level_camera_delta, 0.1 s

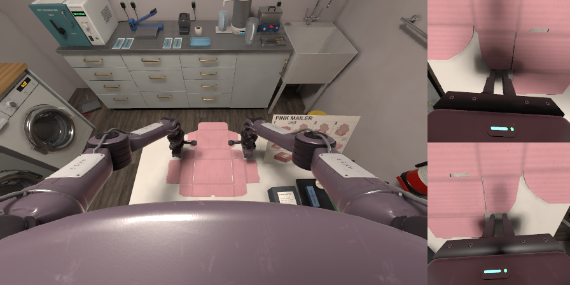R 191 826 395, 10 99 1, -8 0 100, 16. L -204 826 393, -11 99 1, -7 0 -100, 16. Base. Head 0 60. Camera 839, 0 87 50, 100 0 0

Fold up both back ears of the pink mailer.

R495502499499500500501 L506502499499500500500 B500500500
